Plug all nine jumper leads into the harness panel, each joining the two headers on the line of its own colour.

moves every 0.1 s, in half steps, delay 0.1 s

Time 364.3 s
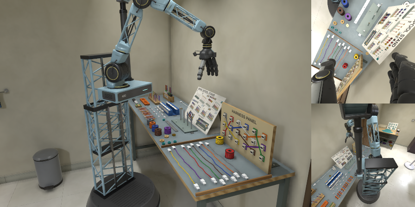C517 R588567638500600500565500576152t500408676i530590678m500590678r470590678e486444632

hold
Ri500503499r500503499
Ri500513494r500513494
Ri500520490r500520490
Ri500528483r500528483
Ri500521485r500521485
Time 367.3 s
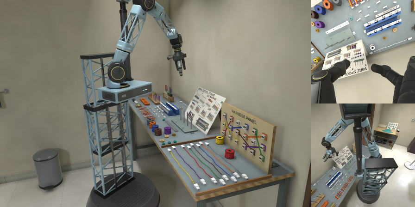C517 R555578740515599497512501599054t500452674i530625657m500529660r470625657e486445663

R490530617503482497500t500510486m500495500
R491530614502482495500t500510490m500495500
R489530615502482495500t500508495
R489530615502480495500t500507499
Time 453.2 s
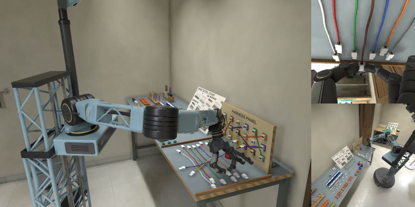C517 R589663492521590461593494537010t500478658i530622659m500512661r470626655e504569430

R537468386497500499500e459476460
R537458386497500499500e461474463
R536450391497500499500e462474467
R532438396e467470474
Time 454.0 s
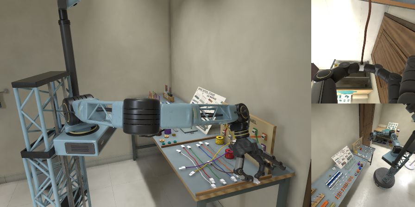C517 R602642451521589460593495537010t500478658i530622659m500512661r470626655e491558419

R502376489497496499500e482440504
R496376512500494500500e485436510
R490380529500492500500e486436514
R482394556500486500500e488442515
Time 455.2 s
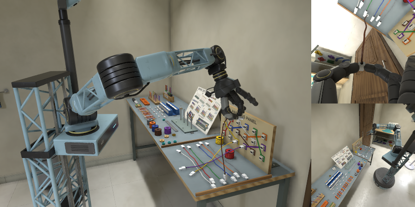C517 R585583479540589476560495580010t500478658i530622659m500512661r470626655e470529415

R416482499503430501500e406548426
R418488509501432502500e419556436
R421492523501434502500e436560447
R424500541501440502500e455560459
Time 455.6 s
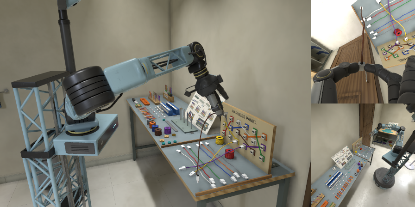C517 R568580481546589497514496599010t500478658i530622659m500512661r470626655e453539402

R428510552503444501500e474558471
R440536556503452501500e490560478
R462560553501460502500e507562485
R516570548501476502500e544550503
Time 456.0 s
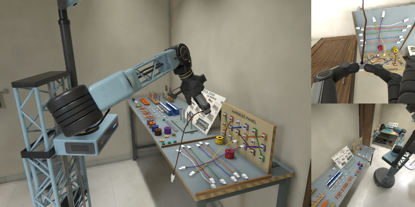C517 R553584492544589515476495597010t500478658i530622659m500512661r470626655e449551397

R570562545e579534522
R603546547e600516540
R611532553e604504549
R611524557e604502557
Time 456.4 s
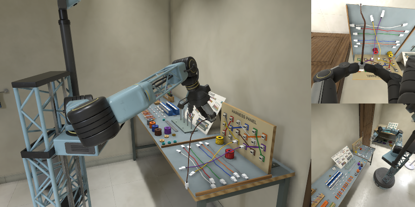C517 R565595501542589518469495595010t500478658i530622659m500512661r470626655e463555401

R610526560e599504561
R605538559e593516561
R598550557e586526560
R593566555e578536556
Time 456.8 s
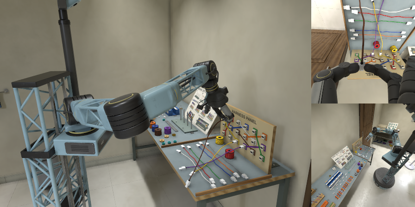C517 R590603515541589518469495595010t500478658i530622659m500512661r470626655e489558417

R585578552e571542555
R577590546500500500500e561548550
R568596541500498500500e557550551
R560602535498496501500e549556546
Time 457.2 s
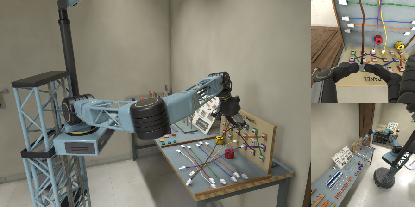C517 R607619525540590519469494595010t500478658i530622659m500512661r470626655e503567429

R550606531498494501500e544558543
R543606525498494501500e535556538
R537602518498496501500
R533596513498498501500
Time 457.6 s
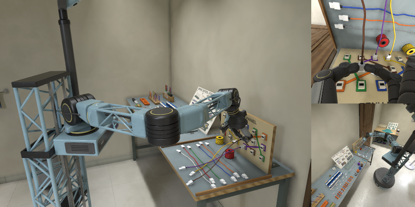C517 R618641531538591519465495593010t500478658i530622659m500512661r470626655e511578437

R527586509
R517566506e510552515
R511544502
R505524502
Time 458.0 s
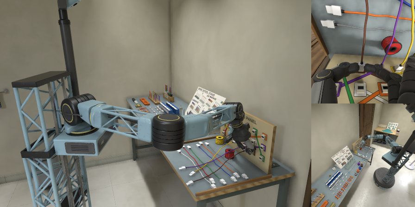C517 R623657533537591518464496593010t500478658i530622659m500512661r470626655e513587441

R504508500
R500502500
hold
hold
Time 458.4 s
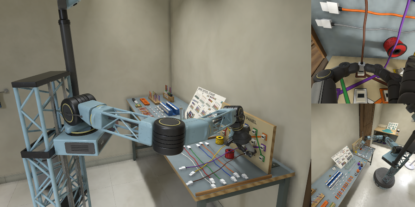C517 R623659533537591518464496593010t500478658i530622659m500512661r470626655e514587441

hold
R504500500
R510500503501500502500
R510502505
R510502505
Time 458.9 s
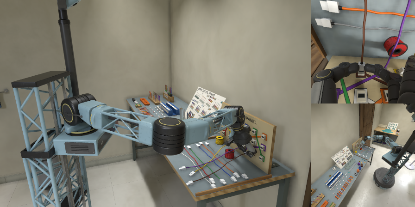C517 R624659534537591519464496593010t500478658i530622659m500512661r470626655e514587442

R510504503
R509504501
R507502502
R510502503500498500500
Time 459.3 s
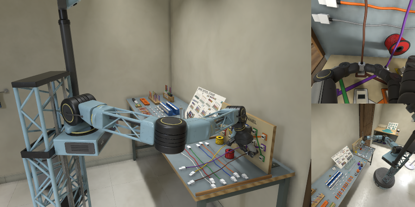C517 R626660534536591519464495593011t500478658i530622659m500512661r470626655e515588444

R514502503e506510511
R517502505
R519504506
R517502505
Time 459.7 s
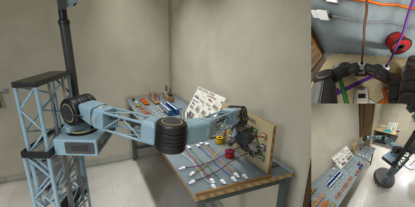C517 R628660535536591519463495593011t500479658i530622659m500512661r470626655e516589446

R517504505
hold
Ri500504496
R509504501500500500500r500496505
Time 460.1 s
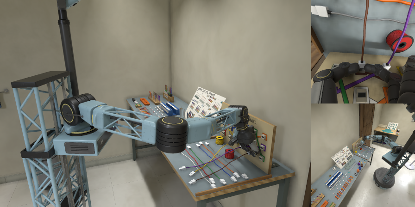C517 R629660535536591519463496593011t500479658i530622659m500512661r470626655e517588447

Rt500510495i500503497m500484491
R508504499t500503498i500501500m500494497r500499501
R507502495t500499500i500500501m500499500r500503497
R504502494m500501500r500503497
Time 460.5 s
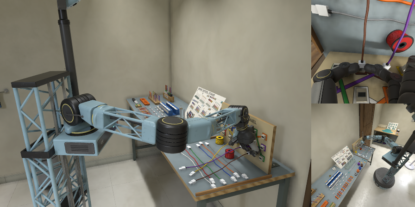C517 R630660535536591519462496592011t500478657i530623659m500513661r470626656e517588447

R500502494t500498500r500501498
R491508493500504500500m500501500r500501498
R480514492t500496500m500502500r500501499
R474516493500504500500t500495500i500505496m500506499r500499501e486510480
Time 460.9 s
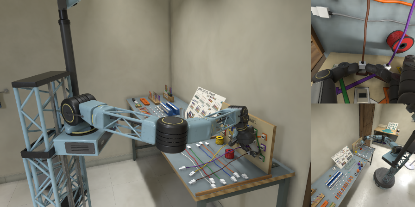C517 R628661534537591519464496593017t500476657i530618663m500516661r470626655e516588445

R476510492500506500500t500497501m500507499e490512485
R485504495t500499501r500498503e495504491
Rt500502501i500504496m500502500
R498500501t500503500
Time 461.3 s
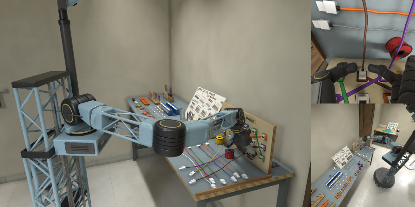C517 R624662533537591517466496594025t500474658i530622660m500523660r470626656e514589442

Ri500503497m500499500
Rt500503500m500498500
Rt500505500m500495500
Rm500495500
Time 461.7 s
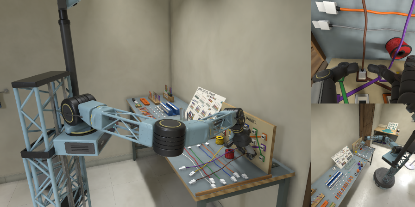C517 R624662533537591517466496594021t500477658i530621660m500521660r470625657e514589442

Rt500504500m500495500
Rt500503500m500495500
Rt500503500m500495500
R503500501t500504500m500495500
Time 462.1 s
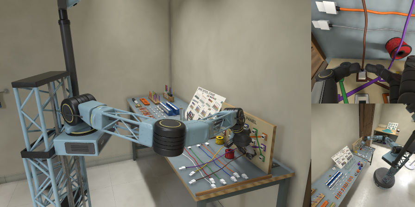C517 R624662533537591517466496594010t500481658i530621660m500515660r470625657e514589442

Rt500504500m500495500
R505500502t500504500m500495500
R510500503t500503498i500503497m500494497r500499501
R515500505t500511493i500499500m500482489r500495504
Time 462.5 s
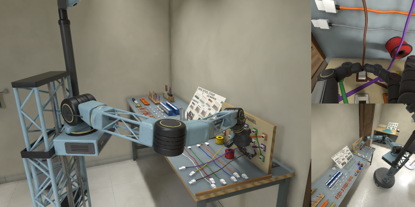C517 R625662533537591517466496594003t500484659i530621660m500511661r470625657e514589443

R520498508t500518488i500496503m500472479r500493506
R524498508t500524483i500494504m500465470r500493506
R526498507t500523484i500495504m500465471r500492506
R529494509i500497502r500492506
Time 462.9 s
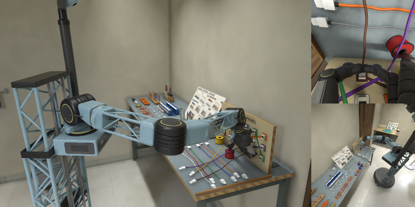C517 R626663534537591517467496594000t500488655i530611668m500508657r470617663e515589444

R529494510t500521486i500499501m500465473r500492506
R532492512i500498501r500492505
R532492512i500497502r500492505
Ri500496502r500493504
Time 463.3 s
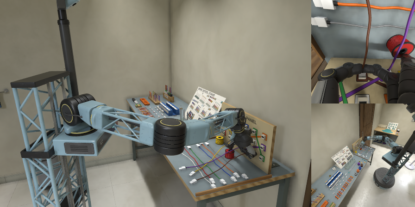C517 R626663534538591517467495594000t500488654i530610669m500508657r470607671e515589444

Ri500495503r500493504
R532492512
R531492510i500493504r500495503
R529494510t500520487i500495503m500466474r500497502
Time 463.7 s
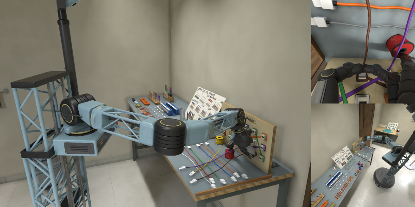C517 R626663534538591518467495594000t500488654i530608670m500508657r470602673e515589444

R519496506t500513492i500500499m500476483r500503498e510502515
R509498501t500497500i500510493m500498497r500510494e505500507
R502498499t500486504m500515502r500518488e504498505
R499494498t500484505i500515489m500518503r500519486
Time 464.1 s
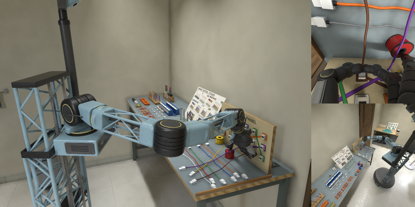C517 R626663534538591518467495594004t500484655i530615665m500511657r470611668e515590443

R493480498t500485504m500518503r500513489
R486466497499496503500t500492501m500508502r500505495
R471452509501488502500t500498499m500501500r500505496e493478488
R461448532500474500500t500501499i500501499e494484489
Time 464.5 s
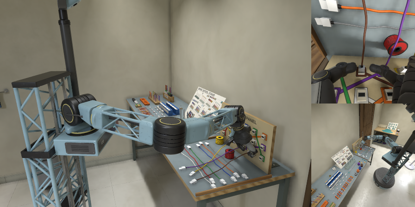C517 R623656534537591519463495593032t500471658i530624658m500526660r470619662e514586441

R448464562500456500500r500505496e499492498
R438486585500442500500r500504496e505506507
R433500595500436500500r500502498e511522517
R434502597503434501500e516524526
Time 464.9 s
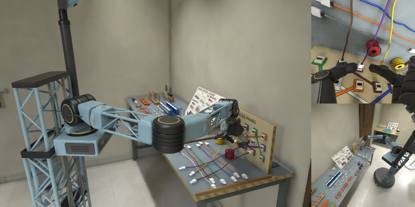C517 R610652550527591531431496572030t500472658i530625657m500525660r470624658e514587442

R434502597503434501500e518526532
R433506595503434501500e524528542
R433512595503436501500e527530550
R437524589501440502500e526532552
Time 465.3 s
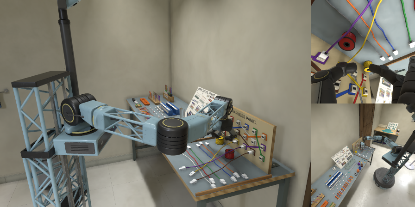C517 R596653570509591541405495532030t500472658i530625657m500525660r470624657e519592450

R449546574501450502500e523536551
R463562554501462502500e516542543
R476556534503476501500
R484536521502486499500
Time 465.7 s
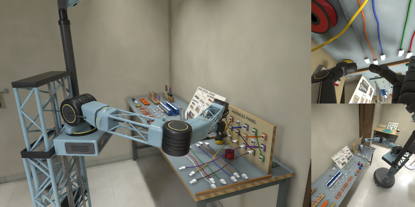C517 R587664583496591542400494503030t500472658i530625657m500525660r470624657e522600459

R491516510500494500500
R497506503500498500500
hold
hold
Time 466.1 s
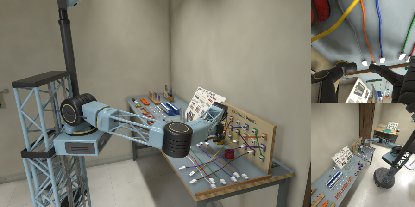C517 R586666584495590542400494500030t500472658i530625657m500525660r470624657e523601460

hold
hold
R497504514499498503500t500503500m500497500
R493512528495496504500t500504498i500498502m500493497r500498502
R492522535493496505500t500501500i500500499m500499500r500500499e519504544
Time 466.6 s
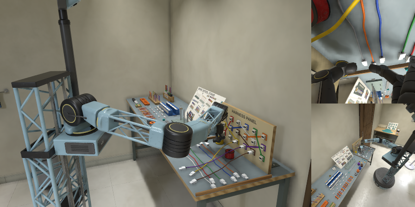C517 R585667586493591542400493499027t500473658i530625657m500524660r470624657e524600463

R493528533493498505500t500502499i500499500m500497499r500499500e516510543
R495534525497498503500t500507497i500497502m500489496r500496504e510516533
R496536518499498503500t500499500i500503497m500500501r500502499e503520520
R499532509t500499501i500503497m500504502
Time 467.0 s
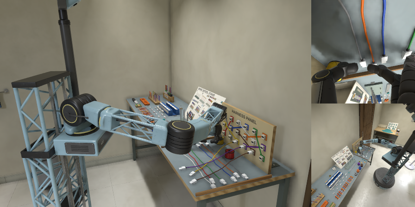C517 R584673592490592538401490497015t500478656i530618663m500516657r470622659e526603470

R500524504i500507494
R497520503i500505495
hold
Rt500499501i500499501
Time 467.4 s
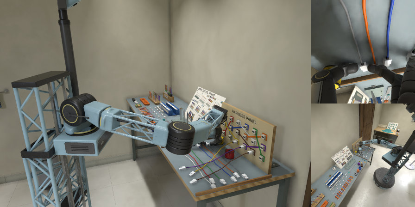C517 R584676593487592538401488497023t500476657i530625657m500522660r470625657e527604472

Ri500498502
Rt500502501i500501499m500499500
Rt500504501m500496500
R497512499i500499500
Rt500503501m500496500
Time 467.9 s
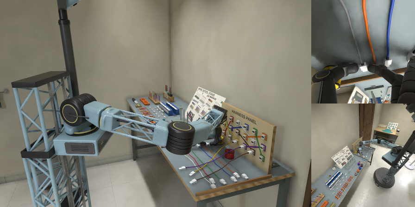C517 R584676593488592538401488497019t500478657i530626656m500520660r470625657e527604472

R496510500t500503501m500496500
Rt500502499i500499501m500493497r500499501
Rt500511494i500496503m500478487r500496503
R498508501t500520487i500493506m500467475r500492506
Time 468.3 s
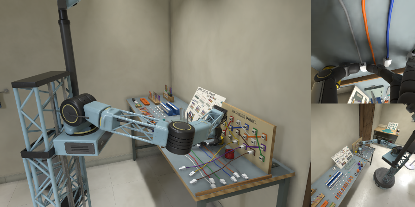C517 R584676593487592538401487497015t500480657i530624657m500518660r470625657e527604472

R498502501t500523485i500489509m500466473r500493506
R500492500t500525484i500488510m500465473r500492506
R500480500i500488510m500464473r500492506
R500466500t500525483i500489508r500492506e496486484
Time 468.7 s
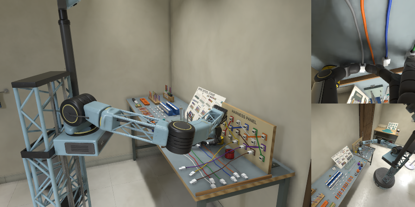C517 R584675593487592537401487497011t500481657i530620661m500515658r470617664e527604472

R499458498i500493505r500492505e496486484
R499460498t500522485i500495503m500467475r500492505
R500468500t500519487i500492505m500471479r500492505
R500482500t500516490i500492505m500475484r500492505
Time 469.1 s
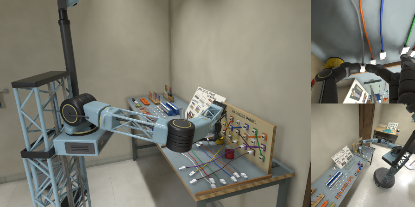C517 R584667593489592538401490497011t500481658i530608670m500515660r470605671e527599470

R500494500t500513492i500492505m500480488r500491504
R500500500t500512493i500497502m500482490r500497502
Ri500501499r500499500
Ri500504497r500499500
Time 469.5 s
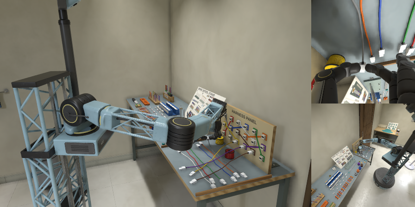C517 R584665593489592538401490497010t500481658i530600675m500515660r470598676e527599470

Ri500509494r500509494
Ri500518487r500522486
Ri500520485r500523484
Ri500517487r500520485
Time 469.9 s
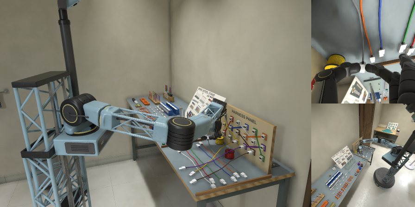C517 R584665593489592538401490497010t500481658i530613666m500515660r470612667e527599470

hold
hold
hold
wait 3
R500516500
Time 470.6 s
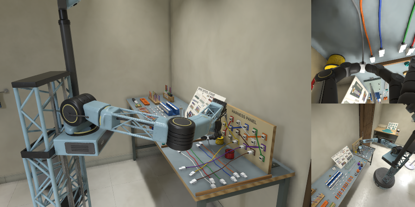C517 R584665593489592538401490497010t500481658i530626656m500515660r470627655e527599470

R500530500
R500538500e496524501
R500536500e496524501
R500528500e496518500
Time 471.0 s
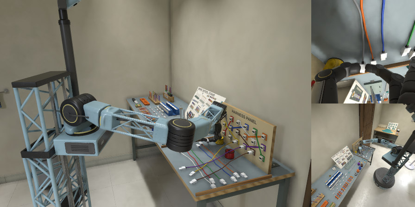C517 R584672593489592538401489497010t500481658i530626656m500515660r470627655e527603471

R500518500
hold
hold
hold
